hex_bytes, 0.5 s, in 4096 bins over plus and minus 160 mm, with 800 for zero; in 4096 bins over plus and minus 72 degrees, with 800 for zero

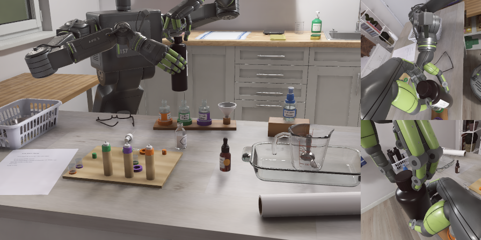R -15 294 1484, 71 62 33, 45 -4 -89, 48, tips 17 16 124, 22 79 126, 4 80 126, -13 76 122, -28 71 109. L -13 205 1482, -3 100 9, 93 -1 37, 37, tips 16 -19 125, 25 -71 125, 7 -71 125, -10 -42 57, -22 -41 51. Base. Camera 512, -1 32 95, 100 3 0

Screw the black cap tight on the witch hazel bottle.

80C7FA80A800800800A7D8008008008008008008008008008008008008008008008008107FA8847FC2348337FE7F47FF7F37F78008007ED7FF80180C84080B808831800800800
